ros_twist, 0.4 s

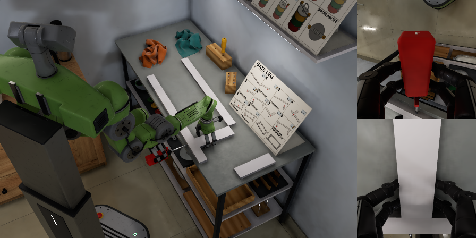R 557 -355 14, 2 -1 -100, -59 -81 0, 52, tips 21 -33 145, 18 35 145, -18 34 145, -18 -34 145. L 357 -198 12, 0 -41 -91, 53 77 -35, 34, tips 20 24 144, 18 -26 144, -18 -25 144, -18 26 145. Base. Camera -571 -810 1463, 60 33 -73, 47 -88 -1

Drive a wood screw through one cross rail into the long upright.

right_twist: {linear: {x: 0.000, y: 0.000, z: 0.000}, angular: {x: 0.00, y: 0.00, z: 0.00}}
right_gripper: {position: 0.037}
right_thumb: {thumb_x: 0.000, thumb_y: 0.000, thumb_z: 0.000}
right_index: {index_x: 0.000, index_y: -0.001, index_z: -0.003}
right_middle: {middle_x: 0.000, middle_y: 0.002, middle_z: 0.002}
right_ring: {ring_x: 0.000, ring_y: 0.000, ring_z: 0.000}
left_twist: {linear: {x: 0.001, y: -0.002, z: 0.000}, angular: {x: 0.00, y: 0.00, z: 0.00}}
left_gripper: {position: 0.019}
left_thumb: {thumb_x: 0.000, thumb_y: 0.000, thumb_z: 0.000}
left_index: {index_x: 0.000, index_y: 0.000, index_z: 0.000}
left_middle: {middle_x: 0.000, middle_y: 0.000, middle_z: 0.000}
left_ring: {ring_x: 0.000, ring_y: 0.000, ring_z: 0.000}
cmd_vel: {linear: {x: 0.000, y: 0.000}, angular: {z: 0.000}}
